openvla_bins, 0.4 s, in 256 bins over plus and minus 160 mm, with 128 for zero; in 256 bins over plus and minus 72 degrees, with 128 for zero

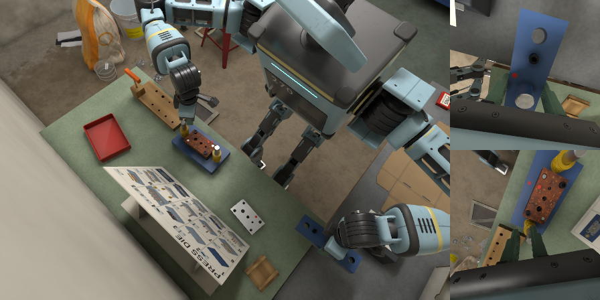R -120 -110 946, -5 43 90, -5 90 -43, 20. L 312 283 827, -5 45 89, -63 68 -38, 56. Base. Camera 938, 4 -44 -89

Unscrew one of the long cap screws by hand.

137 146 146 126 143 159 47 128 128 128 128 128 128 106 128 128 128
